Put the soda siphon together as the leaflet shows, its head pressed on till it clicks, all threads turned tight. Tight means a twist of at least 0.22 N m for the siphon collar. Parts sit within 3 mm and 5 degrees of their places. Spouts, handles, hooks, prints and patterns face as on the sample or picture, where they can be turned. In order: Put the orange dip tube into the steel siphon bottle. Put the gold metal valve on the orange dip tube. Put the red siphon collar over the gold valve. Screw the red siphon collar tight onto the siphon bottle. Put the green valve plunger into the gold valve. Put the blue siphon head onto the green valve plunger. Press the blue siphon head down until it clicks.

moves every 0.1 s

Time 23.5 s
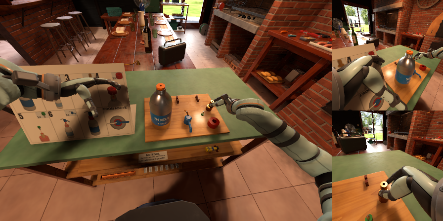C549 R560602350446574540560500580007t513525604i513553606m505537563e619585259 L456562311573567485479500402081t513524595i517398596m504396597e372564245

Rt500501499
Rt500506498i501493497m500500498
Rt501510497i502489496m500500497
Rt501511497i502489496
Rm500500497
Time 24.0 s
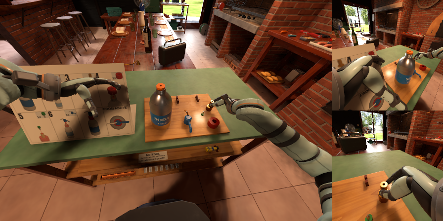C549 R560602350446574540560500580005t513526604i514551605m505537560e619585259 L456562311573567485479500402081t513524595i517398596m504396597e372564245

R500496499t501511497
R500492499m500500497
R499484499
R498474498500498500500
R492466496500495500500m500500498
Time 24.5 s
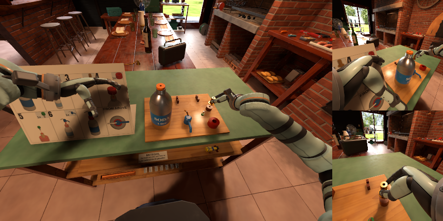C549 R560594350446575538558500582005t513526604i514551605m505537557e620582261 L456562311573567485479500402081t513524595i517398596m504396597e372564245

R484460493500493500500
R475459490500493500500
R468464488500493500500m500500498
R464467487500493500500
R462468486500492500500
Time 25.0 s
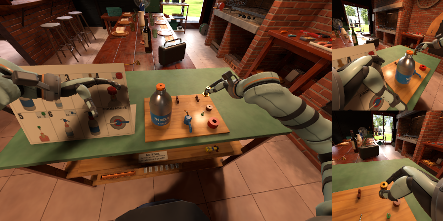C549 R544575344441575531547500588005t513526604i514551605m506537554e618572271 L456562311573567485479500402081t513524595i517398596m504396597e372564245

R462469485500492500500
R463469485500493501500m500501499
R463469485500493501500
R463469486500492500500
R463469486500492500500
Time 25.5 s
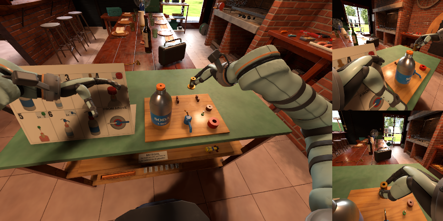C549 R525560337438575524535500594006t513526604i514551605m506538553e608562287 L456562310573567485479500402081t513524595i517398596m504396597e372564245

R463468486500493501500
R463468485500493501500
R463469485500492500500e467480524
R462474485500492500500e466486522
R462482485500491501500
